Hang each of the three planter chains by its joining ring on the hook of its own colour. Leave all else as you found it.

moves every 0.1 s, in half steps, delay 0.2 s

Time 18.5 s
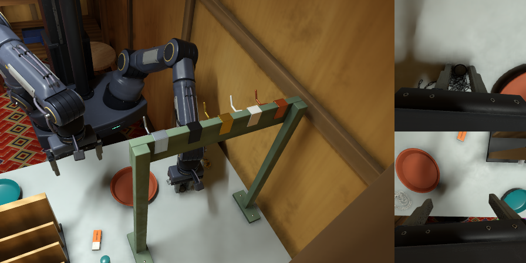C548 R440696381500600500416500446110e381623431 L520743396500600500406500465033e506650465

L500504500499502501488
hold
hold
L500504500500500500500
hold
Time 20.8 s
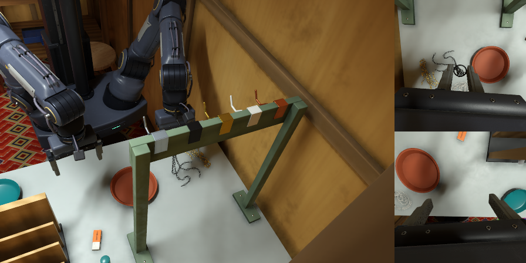C548 R440696381500600500416500446110e381623431 L508689403513595472408501460026e493626496

L467356471461496483500
L469360465461498483500
L478358457463498484500
L485364449466498487500
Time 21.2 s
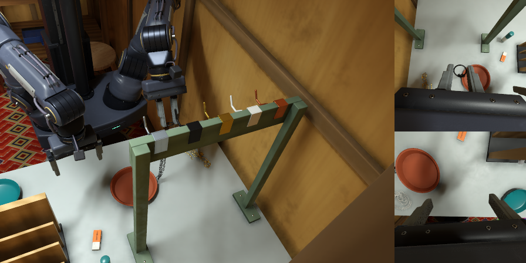C548 R440696381500600500416500446110e381623430 L502660399525582448409501458026e488622507

L494368442470498488500
L503380442477498489500
L509410453487500493500
L511440466493500496500
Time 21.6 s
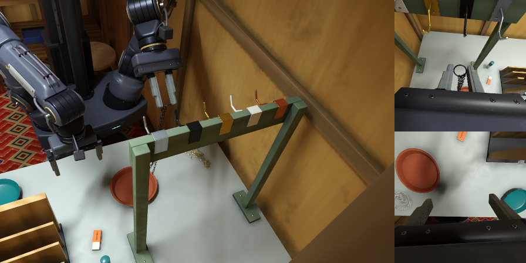C548 R440696381500600500416500446110e381623430 L499633388533566432410500456026e485622503

L507468481
hold
hold
hold
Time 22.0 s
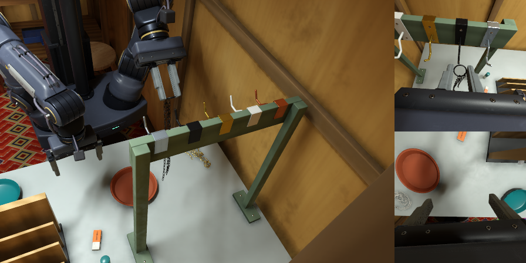C548 R440696381500600500416500446110e381623431 L501622382534562429410500456026e483623492

hold
hold
hold
hold
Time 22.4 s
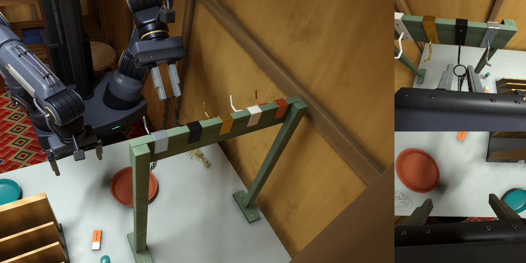C548 R440696381500600500416500446110e381623431 L501622382534562429410500456026e483623492

hold
hold
hold
hold
